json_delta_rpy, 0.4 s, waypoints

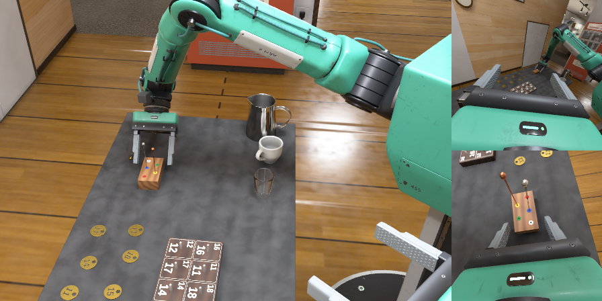R 373 -648 28, 54 46 -71, 65 -76 0, 76. L 611 24 406, -7 -100 -7, -100 7 -3, 110. Camera 966 166 830, -57 -54 -61, -69 72 1

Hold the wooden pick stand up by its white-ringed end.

{"right": {"position": {"x": 1.5, "y": 1.3, "z": -2.8}, "rotation": {"roll": -0.1, "pitch": 0.0, "yaw": 0.0}}, "left": {"position": {"x": -0.1, "y": -0.1, "z": 0.0}, "rotation": {"roll": -0.1, "pitch": -0.1, "yaw": 0.0}}}
